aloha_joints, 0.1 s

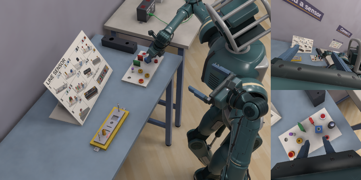R joints 44 83 -57 136 -128 89 101, 355 -377 82, 28 -31 -91, -74 -67 0, 44. L joints 49 62 41 128 -57 86 31, 238 267 531, 59 -80 -7, -78 -59 20, 110. Torso joints 440. Base. Camera 493 1111 1388, -1 -69 -72, -100 8 -6
[0.859, 1.079, 0.713, 2.242, -0.989, 1.495, 0.537, 1.00, 0.771, 1.445, -1.001, 2.367, -2.226, 1.557, 1.764, 0.40, 0.440, 0.000, 0.000, 0.000]

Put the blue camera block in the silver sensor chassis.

[0.859, 1.079, 0.713, 2.242, -0.989, 1.494, 0.537, 1.00, 0.775, 1.438, -0.989, 2.313, -2.207, 1.585, 1.820, 0.40, 0.440, 0.000, 0.000, 0.000]
